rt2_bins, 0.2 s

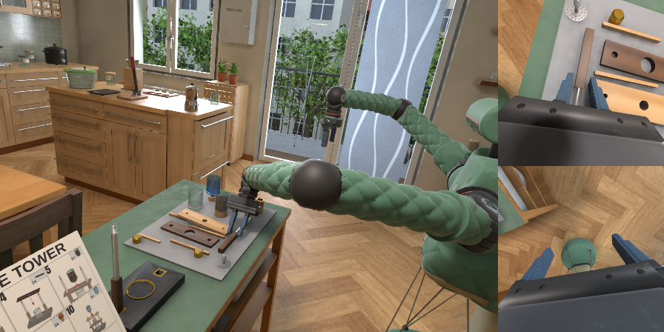R 658 -186 261, 0 0 -100, 0 -100 0, 110. L 756 418 33, -8 61 -79, 99 13 0, 29. Base. Camera 244 1307 660, 45 -82 -35, -86 -51 10

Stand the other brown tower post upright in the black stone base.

0 128 128 128 128 128 128 0 128 128 122 128 128 128 187 128 128 128
